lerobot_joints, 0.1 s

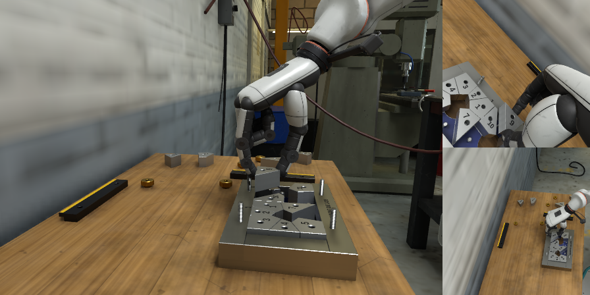R joints 5 -10 130 23 32 -54, 537 35 90, 2 1 -100, 95 31 2, 17, tips 22 40 176, 22 92 178, 9 64 89, -14 60 80, -31 59 72. Torso joints 455. Base. Camera 520 618 243, 16 -97 -20, -99 -16 1
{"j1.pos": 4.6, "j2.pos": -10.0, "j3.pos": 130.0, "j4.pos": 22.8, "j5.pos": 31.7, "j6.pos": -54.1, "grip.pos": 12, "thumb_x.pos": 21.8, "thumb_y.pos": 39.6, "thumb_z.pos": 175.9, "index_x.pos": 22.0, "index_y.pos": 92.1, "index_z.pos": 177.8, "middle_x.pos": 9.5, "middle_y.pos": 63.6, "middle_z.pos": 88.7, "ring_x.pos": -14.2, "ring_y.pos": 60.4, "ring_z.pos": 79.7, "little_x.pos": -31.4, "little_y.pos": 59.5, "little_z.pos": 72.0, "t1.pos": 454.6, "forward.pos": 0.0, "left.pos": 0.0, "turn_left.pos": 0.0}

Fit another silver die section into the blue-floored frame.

{"j1.pos": 4.7, "j2.pos": -9.6, "j3.pos": 130.1, "j4.pos": 23.8, "j5.pos": 31.2, "j6.pos": -54.3, "grip.pos": 1, "thumb_x.pos": 23.5, "thumb_y.pos": 59.1, "thumb_z.pos": 170.4, "index_x.pos": 24.9, "index_y.pos": 72.1, "index_z.pos": 171.9, "middle_x.pos": 9.5, "middle_y.pos": 63.6, "middle_z.pos": 88.7, "ring_x.pos": -14.8, "ring_y.pos": 60.1, "ring_z.pos": 80.2, "little_x.pos": -30.8, "little_y.pos": 59.5, "little_z.pos": 71.9, "t1.pos": 454.7, "forward.pos": 0.0, "left.pos": 0.0, "turn_left.pos": 0.0}
